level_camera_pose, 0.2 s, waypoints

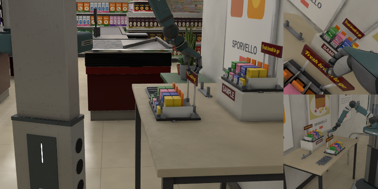R 248 314 1730, 2 100 9, 99 -3 17, 3, tips 16 37 124, 21 56 125, 4 54 125. Base. Camera 1348, 0 24 97, 100 -1 0
R562578682502600509599497517003t500500500i500500500m500500500 B500500500

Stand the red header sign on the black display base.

R562578682502600509598497517000t500502499i500498499m500498499
